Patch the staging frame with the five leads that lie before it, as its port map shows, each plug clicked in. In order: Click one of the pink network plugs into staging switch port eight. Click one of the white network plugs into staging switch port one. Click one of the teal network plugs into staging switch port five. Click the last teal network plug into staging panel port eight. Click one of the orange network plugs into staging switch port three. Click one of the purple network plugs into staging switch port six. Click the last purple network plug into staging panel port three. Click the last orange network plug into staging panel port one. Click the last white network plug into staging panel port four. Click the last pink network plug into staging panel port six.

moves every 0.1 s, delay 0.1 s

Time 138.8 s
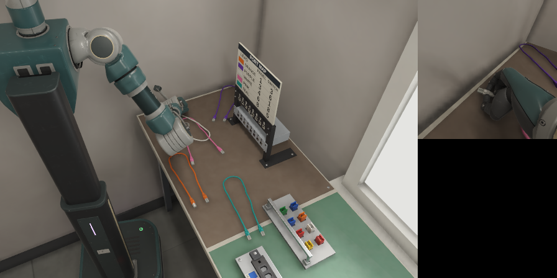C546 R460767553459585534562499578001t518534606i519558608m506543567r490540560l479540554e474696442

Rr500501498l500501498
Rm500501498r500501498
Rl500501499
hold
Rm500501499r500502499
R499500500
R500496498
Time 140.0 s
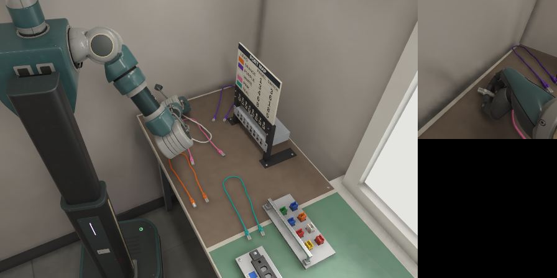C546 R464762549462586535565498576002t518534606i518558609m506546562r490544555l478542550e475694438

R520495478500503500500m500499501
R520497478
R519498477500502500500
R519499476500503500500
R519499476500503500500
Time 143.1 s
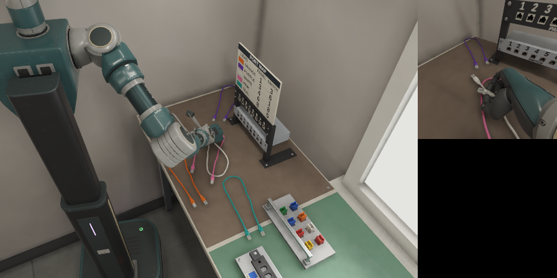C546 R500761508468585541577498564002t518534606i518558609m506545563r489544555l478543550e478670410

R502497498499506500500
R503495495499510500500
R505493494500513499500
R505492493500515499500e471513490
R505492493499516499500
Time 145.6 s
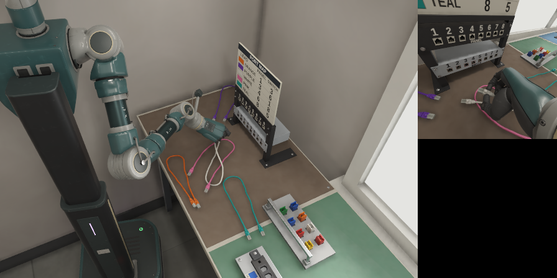C546 R515747498523587544592496461002t518534606i518558609m506545563r489544555l478543550e444694413

hold
hold
hold
R505498498500502500500e513495499
R513496496499504500500e523491498
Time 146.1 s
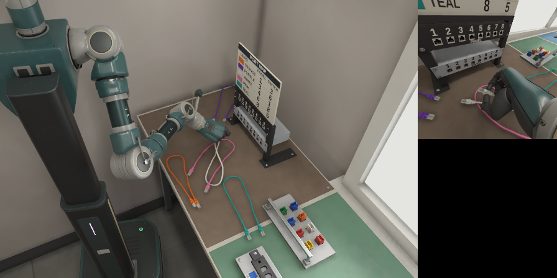C546 R516747498523587544592496461002t518534606i518558609m506545563r489544555l478543550e446693413

R523493494499505500500e524492501
R528492492499507500500e519496504
R531491488499511500500e514500507
R530491485499514500500e511503509
R524494481499516500500e505506509
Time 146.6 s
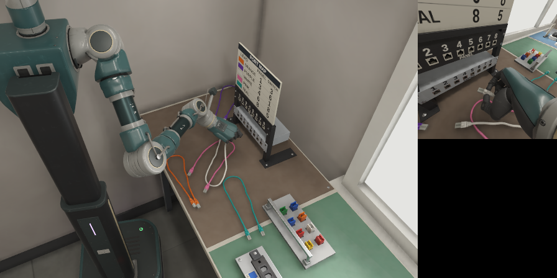C546 R529744494528587540585496448002t518534606i518558609m506545563r489544555l478543550e456690414

R518497478499518500500e502507509
R513499476500520500500e507501506
R511499476499520499500e510499505
R510500476499520500500e506503507
R510500476499519500500e501507510
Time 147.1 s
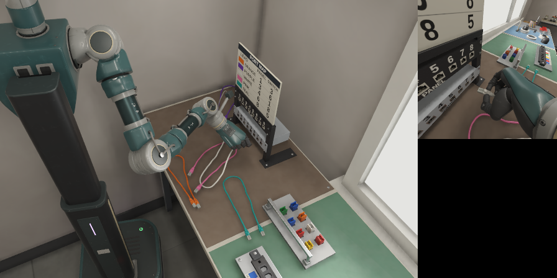C546 R539743481540587529564496423002t518534606i518558609m506545563r489544555l478543550e459692417

R510499476499519500500e501508512
R510500476499519500500e502507513
R513503475499518500500e504506512
R516507473499516500500
R519512472500511499500e503506510
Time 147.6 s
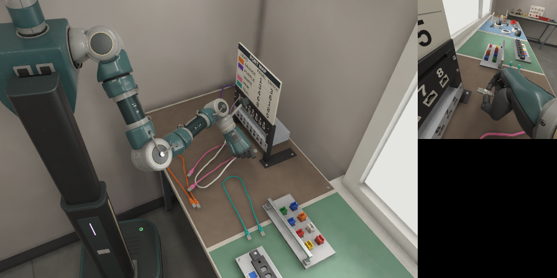C546 R546743467547587514535496406002t518534606i518558609m506545563r489544555l478543550e459695422

R520516473500506499500
R521519474500503500500t502511495i503488492r500499501l501499501
R521519475499502500500t502513494i503486491
R521519475t502515492i502484489
R519519478500501499500t502517491i500483488
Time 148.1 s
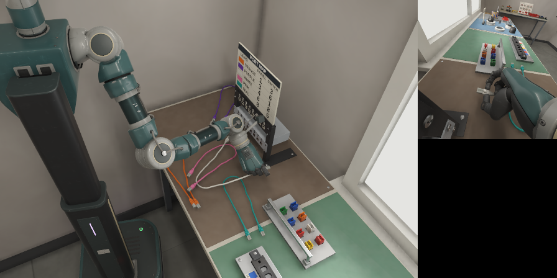C546 R558752453548587509526496404002t518535606i521558609m506545563r490543556l478542551e461696425

R513519483t503519488i504481486
R507519490500501500500t502522486i505480485
R502515496e507500507
R500510500t502518489i504483488r500501499
R499505501t501513493i503487492m500501499l500501499
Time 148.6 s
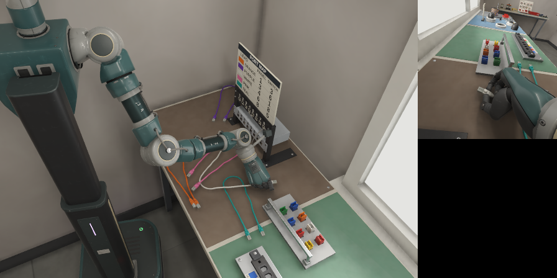C546 R564762447548587509525496403002t519534607i518558608m506545563r490543556l478542551e464696427

R499503501t500510495i502489494
R499501501
Rm500499500
hold
hold
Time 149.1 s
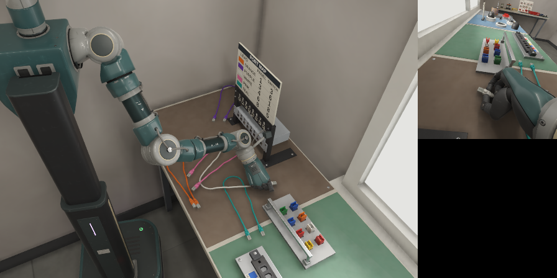C546 R564763447548587509525496403002t518534607i518558609m506545562r490544555l478543550e465696428

hold
hold
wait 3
R499500501
R499502501
R499504501
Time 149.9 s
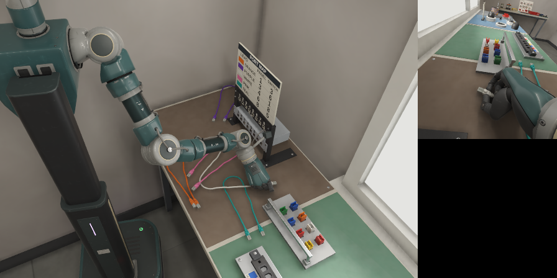C546 R564764447548587509525496403002t518534607i518558609m506545562r490544555l478543550e465696429

R499505500
R499504501
R499499501
Rt501513493i503488492m500500501l501499501
hold
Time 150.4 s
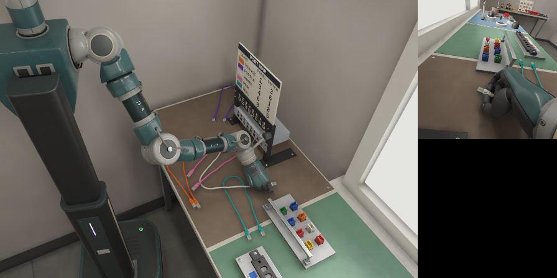C546 R564765447548587509525496403002t518534607i518558609m506545562r490544555l478543550e465696429

hold
Ri498488492
hold
Ri497489493
Rt501510494i495491494
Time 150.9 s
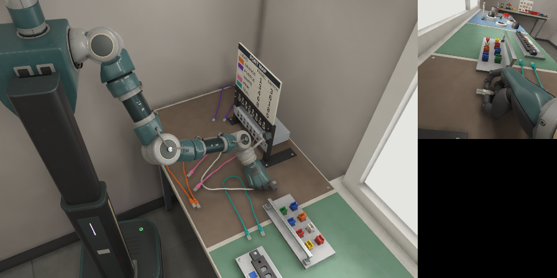C546 R564765447548587509525496403001t517535607i525557608m506545563r490544555l478542551e465696429

hold
Rt501508496i497491495m500500501r500499501l500500501
Rt502504498i501497497m500499505l500500503
Rt501498501i500503499m500500506r500496506l501498506
Rt501496501i500505499m500499508r500498509l501498507
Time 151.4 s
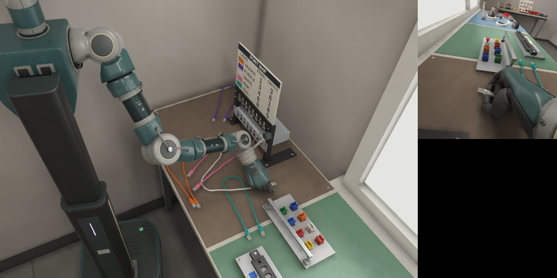C546 R564765447548587509525496403002t517534606i518558608m506544566r490542557l478541553e465696429

Rt500496501i499505500m500499507
Rt500497500m500499504l500499503
R496494500i500501500m500500502r500500502
R492486499i500499500
R484480498500503500500t500500499i500499500
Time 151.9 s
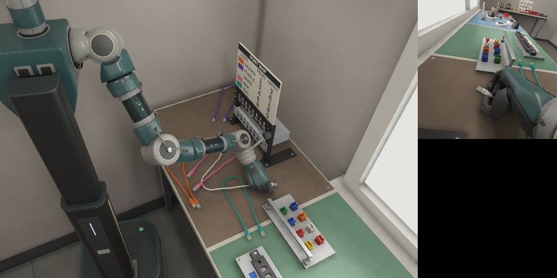C546 R563763447548587509525496403009t518530607i518564608m506543574r490540566l478539560e465696429

R474479496500507500500t500501500
R468481497500512501500
R467485498500516502500
R469489500500518502500e491508507
R469490500500519502500e492508509
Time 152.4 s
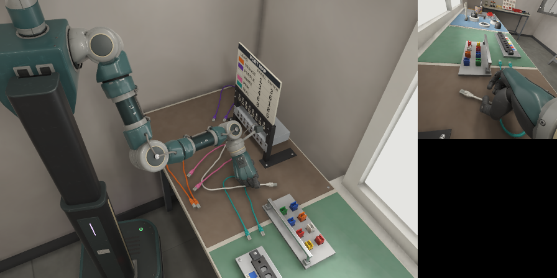C546 R549754444548588500506497400007t518531607i518563608m506543574r490540566l478539560e456698424

R469489499500519502500e491508510
R468489499501520502500e490509511
R469489499500520501500
R469489500500519501500
R470489499500519502500
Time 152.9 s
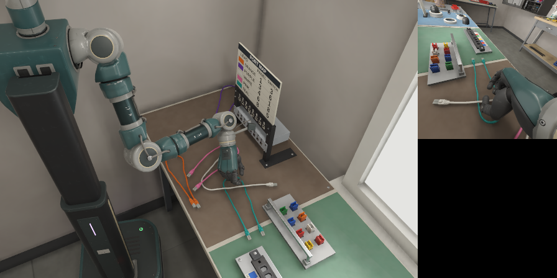C546 R532749442543589485469499405007t518531607i518563608m506543574r490540566l478539560e449703430

R471489500501519501500e485512521
R473490502502518500500e472523551
R473492503502518501500e467526573
R475495504501519502500e478518575
R481498504500519501500e492508565
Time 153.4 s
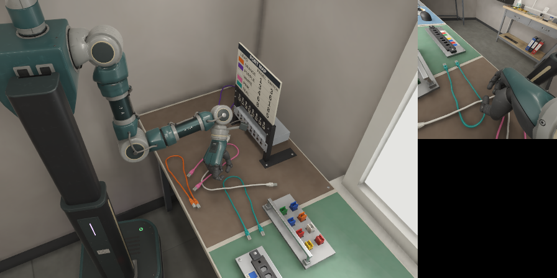C546 R519744441535591476441501419007t518531607i518563608m506543574r490540566l478539560e438711448

R487500505499519501500e502502556
R489502505500519501500e508498550
R490502506500519500500e511495544
R490502506500519500500e513493540
R490502506500519500500e515491536
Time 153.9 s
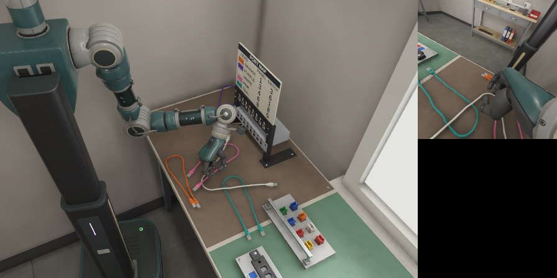C546 R510746442522591466415501447007t518531607i518563608m506543574r490540566l478539560e439711480

R491503505500519500500e516490533
R491503504501519500500e517489529
R490502505501518501500e518489526
R490502505501518501500e518488523
R490502504501519500500e518488521
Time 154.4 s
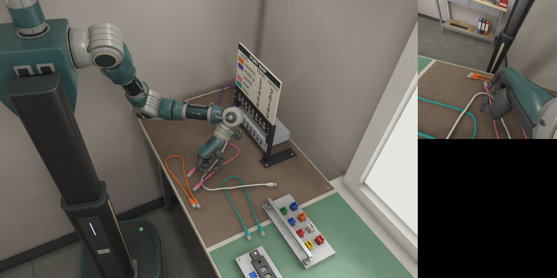C546 R505747445510592463403501475007t518531607i518563608m506543574r490540566l478539560e445707493

R490502504501519500500e519487518
R490503504500519500500e518487516
R490503504500519500500e519486515
R490502504501519500500e521485515
R491502504501519500500e522484515
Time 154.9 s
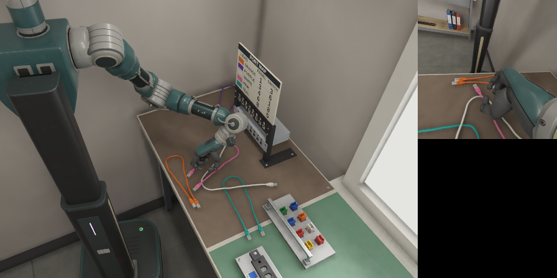C546 R500749447498593463400501509007t518531607i518563608m506543574r490540566l478539560e453701502

R491503503501518499500e522483513
R492509502501515499500e520485509
R493517500500510500500e517488504
R495520498500505500500e513494500
R497516498
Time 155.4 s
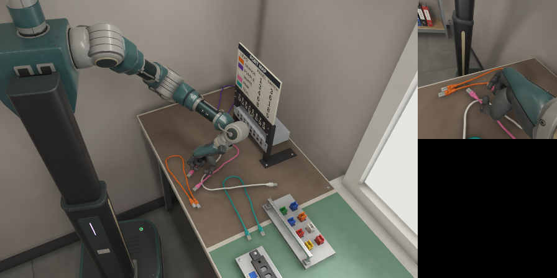C546 R495755448489593466406502535007t518531607i518563608m506543574r490540566l478539560e463693508

R498510498
R498506498500500500500
R499503499
R500501499
hold
